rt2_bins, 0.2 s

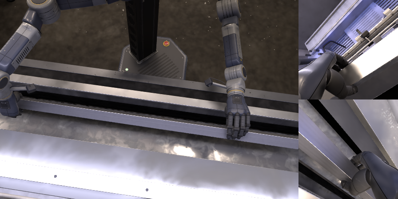R 137 -780 1001, -48 20 -85, 63 -60 -50, 30, tips 15 25 124, 21 69 126, 5 70 126, -13 69 122, -28 68 109. L 721 -224 1051, 65 -58 -50, -31 40 -86, 44, tips 15 -12 124, 22 -71 126, 5 -71 125, -12 -71 122, -28 -70 109. Camera 722 -597 1988, -28 22 -94, 60 80 1

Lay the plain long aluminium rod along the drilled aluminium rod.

0 131 127 135 124 125 128 216 128 128 128 128 128 128 128 128 128 128 128 128 128 128 128 128 128 132 126 127 129 178 127 128 128 128 128 128 128 128 128 127 128 128 129 129 128
